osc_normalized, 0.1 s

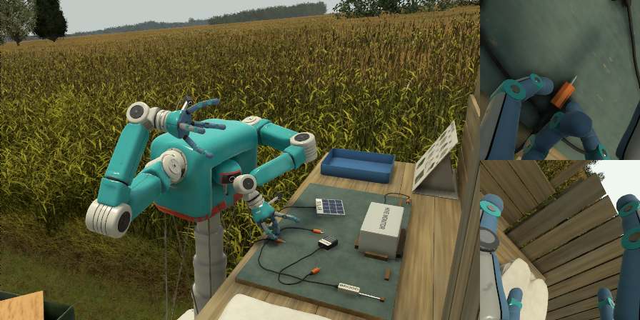R 316 -373 498, 97 23 -7, 24 -95 18, 126, tips 0 -73 123, 72 0 123, 0 72 123, -72 0 123. L 353 -62 44, 54 13 -83, 81 20 55, 67, tips 0 98 106, 18 0 123, 0 17 79, -18 0 123. Base. Camera 965 -1226 783, -52 79 -33, 84 55 0

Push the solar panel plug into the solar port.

[0.000, 0.000, 0.000, 0.000, 0.000, 0.000, -1.00, 0.000, 0.000, 0.000, 0.000, 0.000, 0.000, 0.000, 0.000, 0.000, 0.000, 0.000, 0.000, 0.002, -0.004, 0.000, 0.000, 0.000, 0.000, -0.07, 0.000, 0.000, 0.000, 0.000, 0.000, 0.000, 0.000, 0.000, 0.000, 0.000, 0.000, 0.000, 0.000, 0.000, 0.000]
